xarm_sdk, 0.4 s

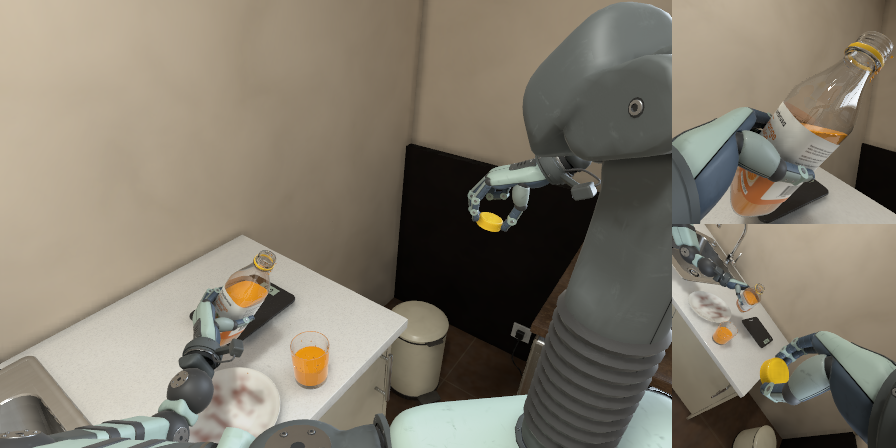R 472 -116 388, 6 18 -98, 52 83 19, 34, tips 13 15 105, 19 61 105, 6 62 106, -8 36 47. L 535 332 185, 75 -60 -28, -65 -59 -48, 59, tips 14 -2 105, 17 -74 106, 3 -74 105, -11 -74 103. Camera -148 202 764, 86 -8 -51, -10 -100 0
right.set_servo_cartesian([472.1, -116.4, 388.2, 169.3, -2.3, 148.2])
right.set_gripper_position(361)
right.move_thumb(13.5, 14.5, 104.6)
right.move_index(19.4, 61.1, 105.2)
right.move_middle(5.8, 61.6, 105.6)
right.move_ring(-8.4, 36.5, 46.6)
left.set_servo_cartesian([535.2, 332.4, 185.4, -120.7, -56.4, -102.2])
left.set_gripper_position(626)
left.move_thumb(14.3, -1.9, 105.3)
left.move_index(16.9, -73.8, 105.8)
left.move_middle(2.9, -74.0, 105.3)
left.move_ring(-11.1, -74.5, 102.6)

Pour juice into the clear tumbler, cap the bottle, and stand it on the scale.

right.set_servo_cartesian([463.8, -113.4, 389.9, 170.1, -0.3, 166.1])
right.set_gripper_position(202)
right.move_thumb(14.4, 28.4, 102.5)
right.move_index(18.6, 53.8, 103.3)
right.move_middle(5.9, 55.5, 103.8)
right.move_ring(-8.3, 36.1, 46.5)
left.set_servo_cartesian([533.8, 324.9, 229.5, -122.6, -72.5, -102.3])
left.set_gripper_position(469)
left.move_thumb(16.0, -46.6, 96.3)
left.move_index(17.1, -51.3, 103.1)
left.move_middle(3.1, -60.6, 102.6)
left.move_ring(-10.6, -69.3, 102.5)
